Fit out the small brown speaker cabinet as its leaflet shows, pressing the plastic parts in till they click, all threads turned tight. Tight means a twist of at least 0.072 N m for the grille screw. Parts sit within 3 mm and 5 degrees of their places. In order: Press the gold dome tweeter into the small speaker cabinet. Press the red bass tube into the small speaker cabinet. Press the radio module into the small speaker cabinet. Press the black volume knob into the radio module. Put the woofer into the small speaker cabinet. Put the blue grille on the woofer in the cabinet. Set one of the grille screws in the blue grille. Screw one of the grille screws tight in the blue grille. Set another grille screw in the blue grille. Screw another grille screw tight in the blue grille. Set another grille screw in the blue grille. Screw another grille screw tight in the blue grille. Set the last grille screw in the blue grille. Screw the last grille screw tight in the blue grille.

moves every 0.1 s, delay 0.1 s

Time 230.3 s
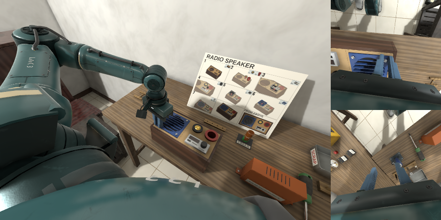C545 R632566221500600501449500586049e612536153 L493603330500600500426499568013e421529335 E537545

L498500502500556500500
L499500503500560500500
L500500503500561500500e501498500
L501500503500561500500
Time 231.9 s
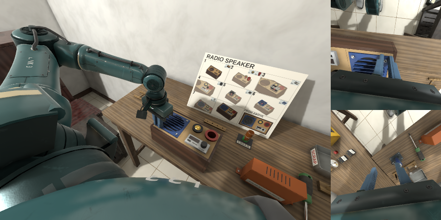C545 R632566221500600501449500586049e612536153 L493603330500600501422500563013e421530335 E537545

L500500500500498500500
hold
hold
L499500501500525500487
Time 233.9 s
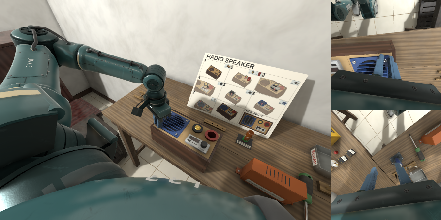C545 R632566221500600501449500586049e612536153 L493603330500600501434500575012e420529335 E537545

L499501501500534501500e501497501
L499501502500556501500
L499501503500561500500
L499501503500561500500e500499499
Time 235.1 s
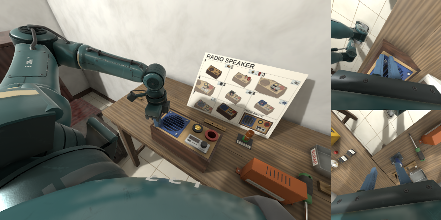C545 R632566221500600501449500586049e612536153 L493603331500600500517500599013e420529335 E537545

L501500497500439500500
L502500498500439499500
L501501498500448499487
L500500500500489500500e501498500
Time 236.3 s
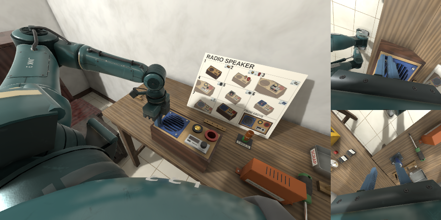C545 R632566221500600501449500586049e612536153 L493603332500600500558500581008e420529335 E537545

L499500498500467500500
L499500497500444500500
L499500497500439500500e500500500
L500500497500439500500
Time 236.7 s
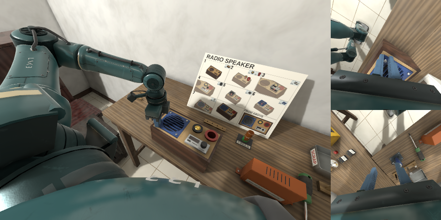C545 R632566221500600501449499586049e612536153 L493603331500600500517500599013e420529335 E537545

L501500497500439500500
L501500498500439500500e500500500
L501500498500443500500
L501499499500464500500
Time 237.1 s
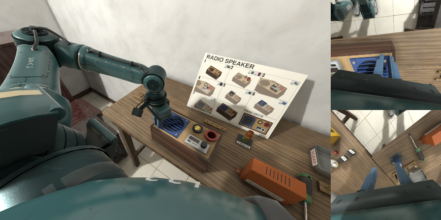C545 R632566220500600501449500586049e612535153 L493603330500600501434500575013e421529335 E537545

L501500500500486500500
hold
L500500500
L500500500500504499487
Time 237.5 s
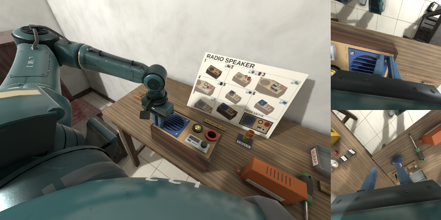C545 R632566221500600501449500586049e612536153 L493603330500600501419499559013e421529335 E537545

L499500501500525500500
L499500501500548500500e499498500
L498500502500558500500
L499500503500560500500
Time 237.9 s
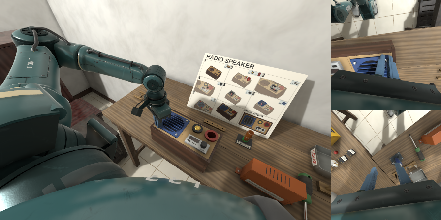C545 R632567221500600501449499586049e612537153 L493604330500600500454500589008e420530335 E537545

L499499503500561501500e502499500
L500499503501561501500
L501499503501560500500
L501499502500552500510e501498500
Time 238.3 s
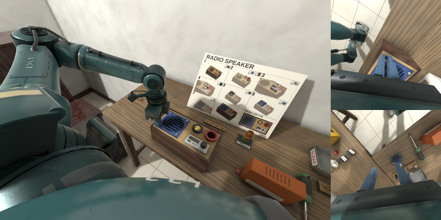C545 R632567221500600501449500586049e611536153 L493604332500600500540500592008e420530335 E537545

L500499500500512500505
L499499499501467500500
L499500498500444500500
L499501497500439500500e499499500
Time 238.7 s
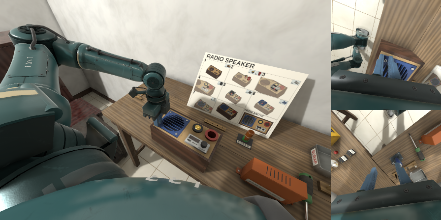C545 R632566221500600501449499586049e612536153 L493602332500600501538499592013e420529335 E537545

L500501497500438500500
L501500497500439500500
L501500497500439499500e502499501
L502500498500448499487
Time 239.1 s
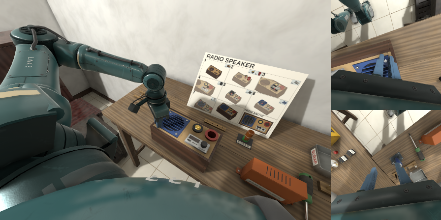C545 R632566221500600501449499586049e612536153 L493603330500600500452499588013e420529335 E537545

L501500500500488500500
L499500502500533500500
L499500503500557500500
L499500503500561500500e500498499
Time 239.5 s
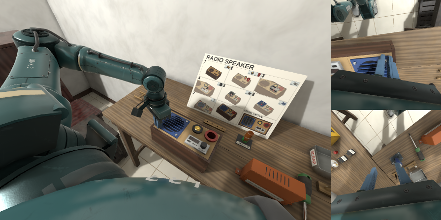C545 R632567221500600501449499586049e611536153 L493604330500600500454500589008e420530335 E537545

L500500503500560500500
L501500503500561500500
L501500503501561500500
L502500502501552500510e503497501
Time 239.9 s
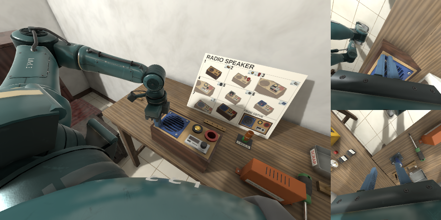C545 R632567221500600501449500586049e612536153 L493604332500600500540500592008e420530335 E537545

L500500500500511500505
L499500498500467500500
L498500498500444500500
L499500497500439500500e501499500
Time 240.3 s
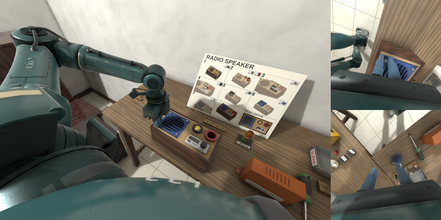C545 R632567221500600501449499586049e612536153 L493604332500600500538500592013e420530335 E537545

L500500497500439500500
L501500497500439500500
L501500498499439500500
L502500499500448499487e500498500
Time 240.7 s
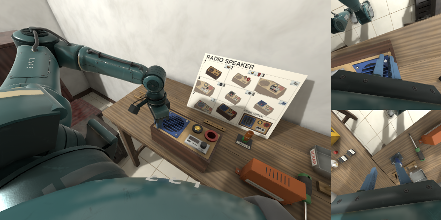C545 R632567221500600501449499586049e612536153 L493604330500600501451499587013e420530335 E537545

L500500500500489500500
L499500501500534500500
L499500502500556500500
L499500503500561500500e500498500
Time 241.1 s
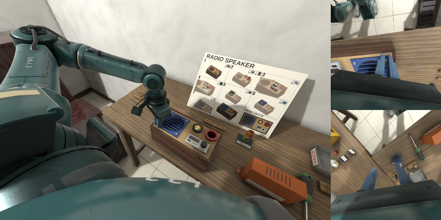C545 R632566221500600501449500586049e612536153 L493603331500600500454500589008e420529335 E537545

L499500503500561500500
L500500503501561500500
L501499503501561500500
L501499502501553501510e502497501
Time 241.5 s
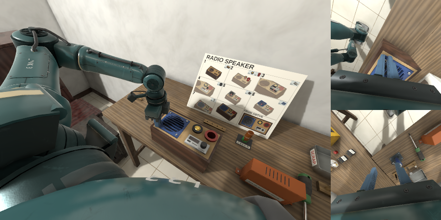C545 R632567221500600501449499586049e611536153 L493604332501600500540500592008e420530335 E537545

L500499501501512500505
L499499499500467500500
L499500497500444500500e499499500
L500501497500439500500
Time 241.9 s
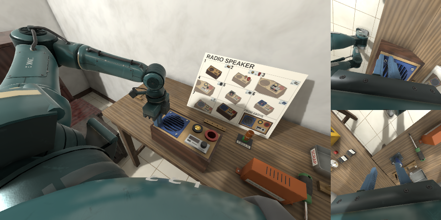C545 R632566221500600501449500586049e612536153 L493603332500600500538500592013e420529335 E537545

L501500497500439500500
L500500497500439500500e499500500
L501500497500439499500
L502500498500443499500
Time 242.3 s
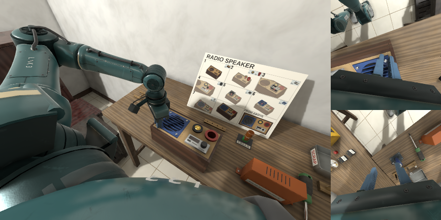C545 R632566221500600501449500586049e612536153 L493603330500600501452499587013e420529335 E537545

L501500499499464500500
L500500500499487500500
L500500500500498500500
hold
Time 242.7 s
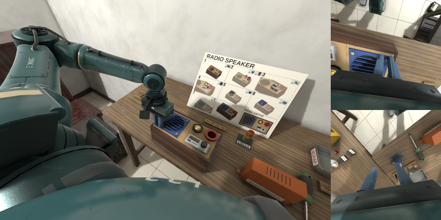C545 R632566221500600501449499586049e612536153 L493602330500600500419500559013e421529335 E537545

hold
L499500501500525500487e501497500
L498500502500550500500
L498501503500560500500
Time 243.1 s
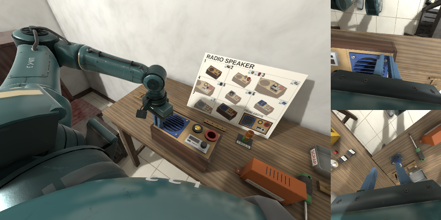C545 R632567221500600501449499586049e612537153 L493603330500600500436500577009e421530335 E537545

L499501503500560500500e499499499
L500501503500561500500
L500501503501561501500
L501501503501561500500
